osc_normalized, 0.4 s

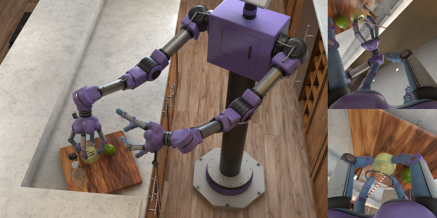R 853 -371 93, 35 21 -91, -50 86 0, 73, tips 0 -46 178, 48 0 178, 0 47 178, -52 0 179. L 803 -160 298, 29 -94 -17, 95 30 -4, 30, tips 0 25 179, 146 0 158, 0 -25 179, -144 0 160. Camera 1589 645 1605, -55 -42 -72, -57 82 -4

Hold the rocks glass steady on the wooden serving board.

[0.000, 0.000, 0.000, 0.000, 0.000, 0.000, -0.08, 0.000, -0.154, 0.015, 0.166, 0.001, 0.023, 0.000, 0.176, 0.024, -0.159, -0.001, 0.024, 0.000, 0.000, 0.000, 0.000, 0.000, 0.000, 0.69, 0.000, 0.000, 0.000, 0.000, 0.000, 0.000, 0.000, 0.000, 0.000, 0.000, 0.000, 0.000]
